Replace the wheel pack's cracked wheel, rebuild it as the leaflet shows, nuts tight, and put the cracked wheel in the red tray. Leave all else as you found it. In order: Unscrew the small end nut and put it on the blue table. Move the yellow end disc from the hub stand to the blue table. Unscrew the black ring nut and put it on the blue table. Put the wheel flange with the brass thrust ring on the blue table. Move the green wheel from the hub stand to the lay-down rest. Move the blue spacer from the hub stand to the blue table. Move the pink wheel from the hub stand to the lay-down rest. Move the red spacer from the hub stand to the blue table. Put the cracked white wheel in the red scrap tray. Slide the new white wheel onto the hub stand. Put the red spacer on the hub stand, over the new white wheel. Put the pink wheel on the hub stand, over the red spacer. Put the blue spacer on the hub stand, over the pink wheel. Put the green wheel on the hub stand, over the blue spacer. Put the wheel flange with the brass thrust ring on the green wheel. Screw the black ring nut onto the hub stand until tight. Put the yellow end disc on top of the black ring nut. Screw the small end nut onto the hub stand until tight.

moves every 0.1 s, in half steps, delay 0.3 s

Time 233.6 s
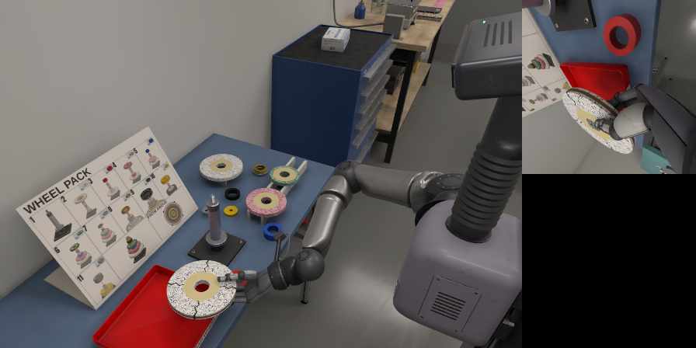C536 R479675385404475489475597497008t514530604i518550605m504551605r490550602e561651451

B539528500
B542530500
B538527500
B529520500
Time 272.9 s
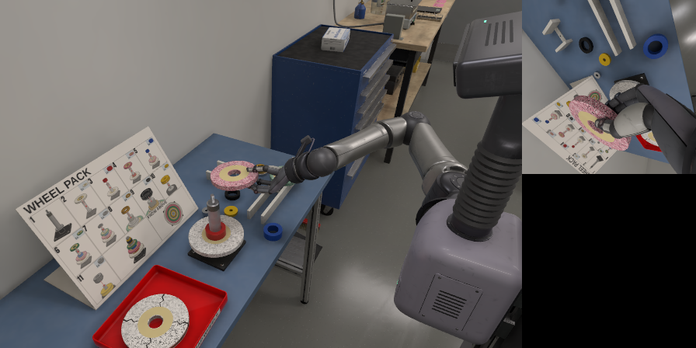C536 R491647448404490525491600503008t513531604i517551605m503551605r489551602e598623469

R477500472t502525487r500498500
hold
hold
hold
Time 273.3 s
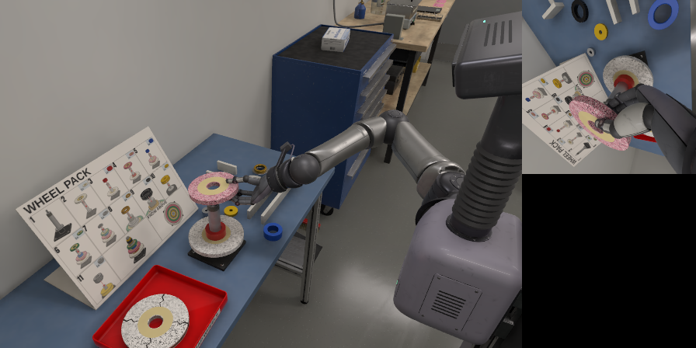C536 R481647438402490516490599502008t513531604i517551605m503552605r489551602e587622468

hold
R499510494504500504500
R499524492507500507500
R499534494
R500534496504500504500
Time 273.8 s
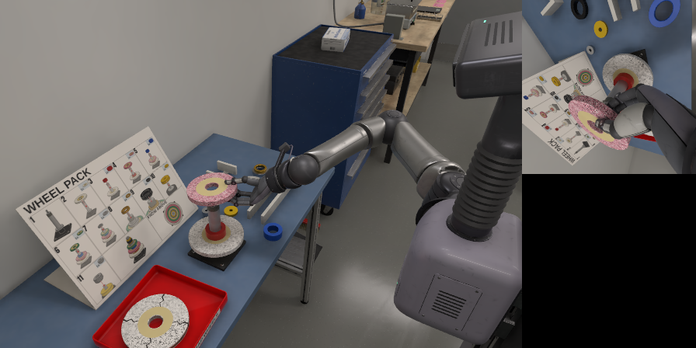C536 R481647438402490516490599502007t513531604i517552605m503552605r489551602e587622468

R500526498
R500520496
R500514498
R502512498
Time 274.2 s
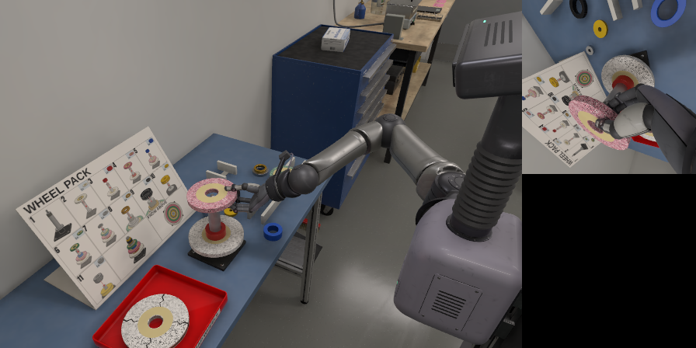C536 R481653437402487516487599505007t513531604i517552605m503552605r489551602e586626468

R502510498
R502510496
R500510496
R500510498
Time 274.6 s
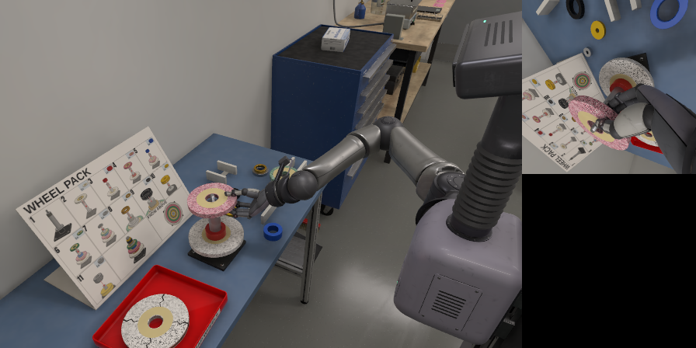C536 R481656437402487515487599506007t513531604i517552605m503552605r489551602e586627468

R502510498
R502508498
hold
R500500496
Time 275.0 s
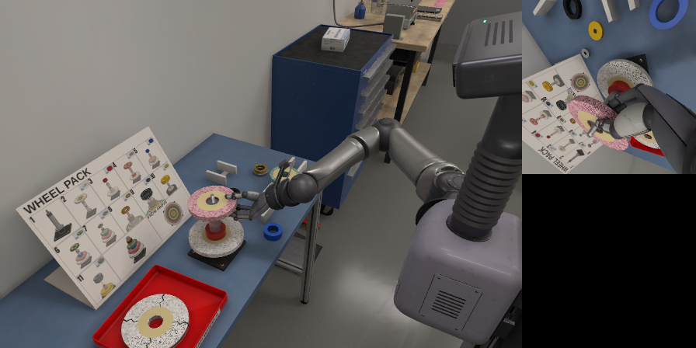C536 R481659437402486515487599506007t513531604i517552605m503552605r489551602e585628468

hold
Rt501525488m501493498r500497499
hold
R502498498t501519491i500489496m501495498r500498499
